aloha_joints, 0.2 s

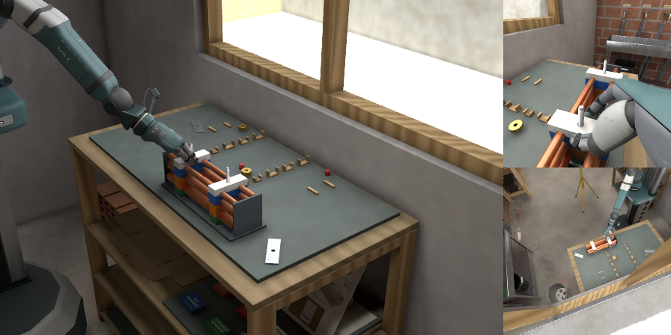R joints -40 46 94 -11 53, 574 481 121, -1 62 -79, 100 1 -1, 13, tips 15 27 124, 16 66 125, 7 45 63. Torso joints 611. Base. Camera 1824 -207 853, -72 51 -47, 58 81 -1
[-0.701, 0.800, 1.640, -0.184, 0.923, 0.14, 0.015, 0.027, 0.124, 0.016, 0.066, 0.125, 0.007, 0.045, 0.063, 0.611, 0.000, 0.000, 0.000]

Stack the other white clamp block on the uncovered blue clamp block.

[-0.701, 0.801, 1.640, -0.184, 0.923, 0.15, 0.015, 0.025, 0.124, 0.016, 0.068, 0.125, 0.007, 0.045, 0.063, 0.611, 0.000, 0.000, 0.000]
